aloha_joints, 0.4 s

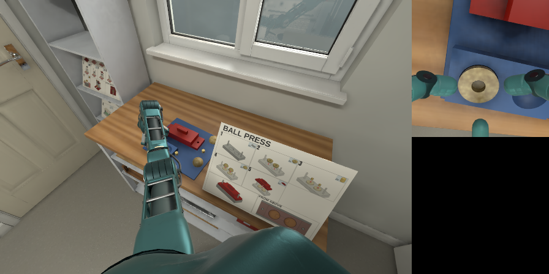R joints 27 53 52 15 -68 157, 644 -259 56, 0 0 -100, -100 8 1, 54, tips 0 -35 140, 31 18 141, -31 18 140. Torso joints 575. Base. Head -45 49. Camera 86 -55 688, 47 -47 -75, -70 -71 0
[0.474, 0.923, 0.915, 0.265, -1.195, 2.737, 0.36, 0.000, -0.035, 0.140, 0.031, 0.018, 0.141, -0.031, 0.018, 0.140, 0.575, 0.000, 0.000, 0.000, -0.782, 0.849]

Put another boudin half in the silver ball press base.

[0.473, 0.919, 0.898, 0.263, -1.172, 2.735, 0.36, 0.000, -0.035, 0.140, 0.031, 0.018, 0.141, -0.030, 0.017, 0.141, 0.575, 0.000, 0.000, 0.000, -0.780, 0.850]
